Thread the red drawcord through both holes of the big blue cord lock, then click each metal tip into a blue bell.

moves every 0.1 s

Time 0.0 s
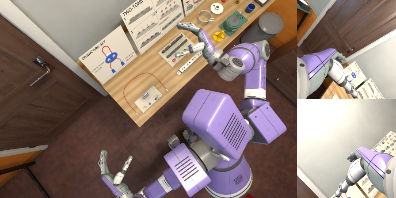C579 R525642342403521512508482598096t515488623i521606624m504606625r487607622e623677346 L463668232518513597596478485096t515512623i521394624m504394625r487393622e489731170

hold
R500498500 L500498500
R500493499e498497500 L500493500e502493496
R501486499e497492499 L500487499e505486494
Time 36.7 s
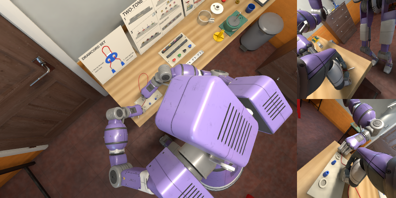C579 R493748310485599501427490432000t518538607i519556608m507543574r490540566e589710323 L478758282500600500406500467006t517468606i518438608m506457574r490460566e464702206

Rt500501500i500495500
Rt500502500
Rt500504500i500498499
Rt500501499
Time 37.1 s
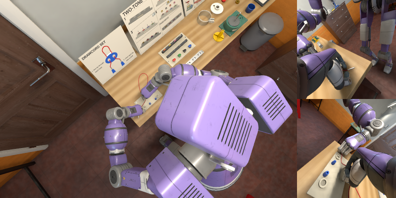C579 R493748310485599501427490432000t517539607i519552609m507543574r490540566e589710323 L478758282500600500406500467006t517468606i518438608m506457574r490460566e464702206

Rt500503498i501496497m500500498r500500498
Rm500500497r500500497
Ri501495498m500500497
Rm500500497r500500497
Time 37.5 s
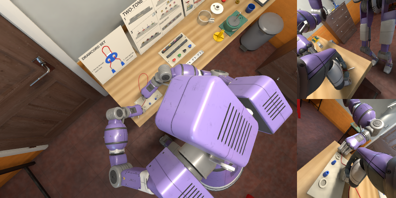C579 R493748310485599501427490432000t517538607i519552608m507543571r490540563e589710323 L478758282500600500406500467006t517468606i518438608m506457574r490460566e464702206

Rm500500497r500500497
Rm500500497
Rm500500497r500501498
R500500500499500499500
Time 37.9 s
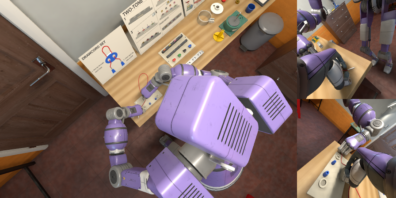C579 R493748310485599501427490432000t518538607i519552609m507543567r490541560e589710323 L478758282500600500406500467006t517468606i518438608m506457574r490460566e464702206

R501501499497500498500
R503501497496500498500
R506501494497500497500
R511501492498499497500
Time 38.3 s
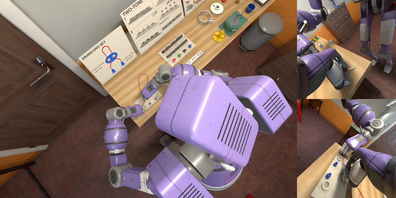C579 R495748308489599496427489432000t518538607i519552609m507543566r490541560e589710323 L478758282500600500406500467006t517468606i518438608m506457574r490460566e464702206

R515501491499497499500
R520500495500494500500
R526500502502492500500
R532502511503491499500
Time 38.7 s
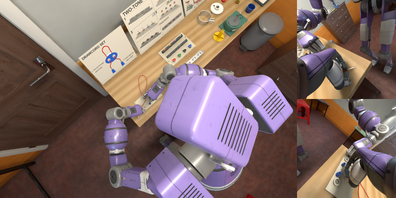C579 R505749307490599497434491426000t518538607i519552609m507543566r490541560e595709324 L478758282500600500406500467006t517468606i518438608m506457574r490460566e464702206

R536503517504491498500
R536506521503492497500
R535510522502494495500
R530516519501496494500
